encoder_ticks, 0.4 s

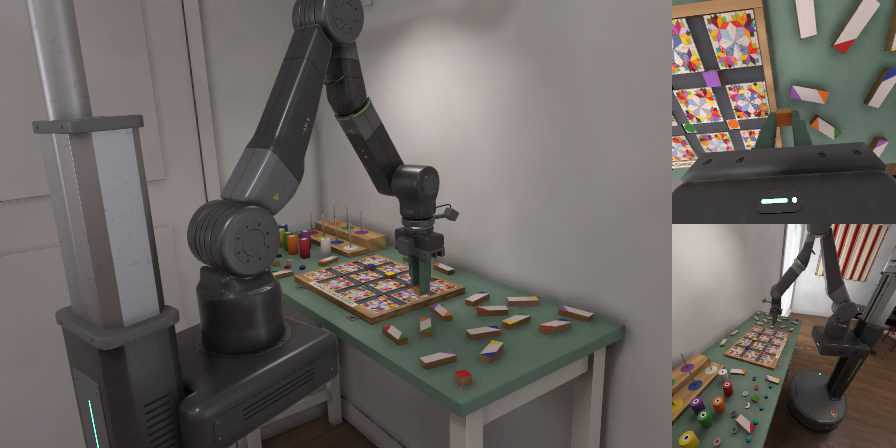R joints 6 41 105 -1 34 12, 460 -106 63, 0 0 -100, -29 -96 0, 21. Torso joints 475. Base. Camera -456 -707 478, 72 66 -24, 66 -75 -6
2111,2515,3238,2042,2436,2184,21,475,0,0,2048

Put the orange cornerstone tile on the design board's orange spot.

1963,2533,3257,2050,2401,2317,0,475,0,0,2048
